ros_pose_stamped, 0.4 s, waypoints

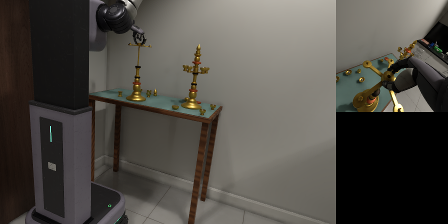R 486 -31 1132, 35 13 -93, 35 -94 0, 26, tips 12 22 104, 19 60 105, 5 60 105, -8 36 47. Base. Camera -823 -776 1089, 90 35 -25, 38 -92 10
pose: {position: {x: 0.4864, y: -0.0315, z: 1.1322}, orientation: {x: -0.966, y: -0.173, z: -0.188, w: 0.034}}
gripper: {position: 0.0255}
thumb: {thumb_x: 0.0122, thumb_y: 0.0217, thumb_z: 0.1042}
index: {index_x: 0.0194, index_y: 0.0596, index_z: 0.1052}
middle: {middle_x: 0.0052, middle_y: 0.0600, middle_z: 0.1051}
ring: {ring_x: -0.0084, ring_y: 0.0358, ring_z: 0.0465}
base: {forward: 0.0000, left: 0.0000, turn_left: 0.000}

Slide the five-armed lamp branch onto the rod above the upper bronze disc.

pose: {position: {x: 0.4862, y: -0.0314, z: 1.0610}, orientation: {x: -0.966, y: -0.173, z: -0.188, w: 0.034}}
gripper: {position: 0.0107}
thumb: {thumb_x: 0.0151, thumb_y: 0.0407, thumb_z: 0.0982}
index: {index_x: 0.0185, index_y: 0.0503, index_z: 0.1030}
middle: {middle_x: 0.0054, middle_y: 0.0504, middle_z: 0.1017}
ring: {ring_x: -0.0083, ring_y: 0.0366, ring_z: 0.0466}
base: {forward: 0.0000, left: -0.0001, turn_left: 0.000}
